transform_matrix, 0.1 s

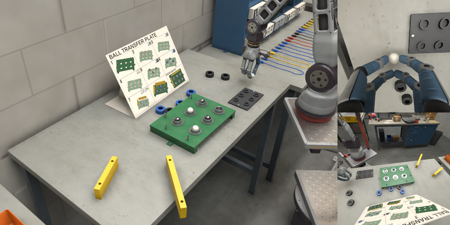R 560 -243 65, 0 0 -100, 61 79 0, 20, tips 18 -17 147, 18 19 146, -18 7 142, -18 -6 142. Base. Camera 926 1269 892, 2 -81 -58, -100 -3 1
matrix: -0.792 0.610 -0.005 0.560 0.610 0.792 -0.001 -0.243 0.003 -0.004 -1.000 0.065; gripper: 0.020; thumb: 0.018 -0.017 0.147; index: 0.018 0.019 0.146; middle: -0.018 0.007 0.142; ring: -0.018 -0.006 0.142
base: 0.000 0.000 0.000

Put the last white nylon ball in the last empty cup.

matrix: -0.793 0.609 -0.005 0.589 0.609 0.793 0.002 -0.200 0.005 -0.001 -1.000 0.084; gripper: 0.005; thumb: 0.018 -0.004 0.142; index: 0.018 0.001 0.140; middle: -0.018 0.003 0.140; ring: -0.018 -0.002 0.140
